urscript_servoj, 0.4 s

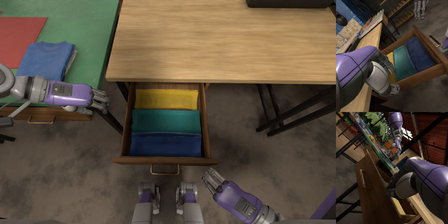R joints -12 72 -57 127 -124 -40 116, 143 -120 794, 54 35 -77, 35 73 58, 0, tips 15 41 124, 21 51 126, 4 51 125, -13 51 122. L joints 97 86 -102 122 120 -37 -75, 341 226 861, 7 -14 -99, -15 98 -15, 34, tips 15 -23 124, 21 -71 125, 4 -71 125, -12 -72 122. Torso joints 428. Base. Head 0 66. Camera 147 0 1286, 41 0 -91, 0 -100 0
servoj([-0.2129, 1.2597, -1.0023, 2.2237, -2.1603, -0.7015, 2.0253]) # right
rq_move(255) # right
set_thumb([0.015, 0.041, 0.124]) # right
set_index([0.021, 0.051, 0.126]) # right
set_middle([0.004, 0.051, 0.125]) # right
set_ring([-0.013, 0.051, 0.122]) # right
servoj([1.7011, 1.4997, -1.7764, 2.1224, 2.0873, -0.6413, -1.3014]) # left
rq_move(166) # left
set_thumb([0.015, -0.023, 0.124]) # left
set_index([0.021, -0.071, 0.125]) # left
set_middle([0.004, -0.071, 0.125]) # left
set_ring([-0.012, -0.072, 0.122]) # left
set_torso([0.428])
set_base([0.000, 0.000, 0.0000])
set_head([0.0014, 1.1506])

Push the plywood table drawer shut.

servoj([-0.2180, 1.0071, -1.0092, 1.9929, -2.2835, -0.8569, 2.0414]) # right
set_thumb([0.015, 0.046, 0.123]) # right
set_index([0.021, 0.048, 0.125]) # right
set_middle([0.004, 0.050, 0.125]) # right
servoj([1.7017, 1.4999, -1.7760, 2.1228, 2.0865, -0.6417, -1.3002]) # left
rq_move(165) # left
set_thumb([0.015, -0.022, 0.124]) # left
set_index([0.021, -0.071, 0.126]) # left
